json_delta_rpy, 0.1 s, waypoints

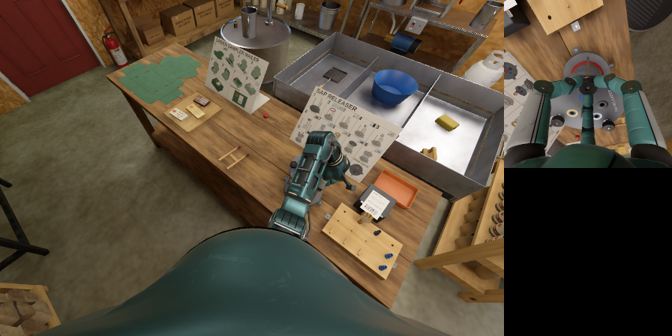R 486 -257 203, 0 0 -100, 5 100 0, 22, tips 0 -19 152, 17 10 151, -17 10 152. Base. Head 1 57. Camera 100 1 900, 54 1 -84, 3 -100 0

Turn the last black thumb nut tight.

{"arm": {"position": {"x": -0.1, "y": 0.5, "z": 1.9}, "rotation": {"roll": -0.3, "pitch": 0.3, "yaw": -36.7}, "grip": 0.16, "thumb": {"thumb_x": 0.0, "thumb_y": -1.0, "thumb_z": 0.0}, "index": {"index_x": 1.5, "index_y": 0.8, "index_z": 0.4}, "middle": {"middle_x": -1.4, "middle_y": 0.7, "middle_z": 0.2}}, "base": {"forward": -0.1, "left": 0.0, "turn_left": 0.0}, "head": {"pan": 0.3, "tilt": 0.0}}
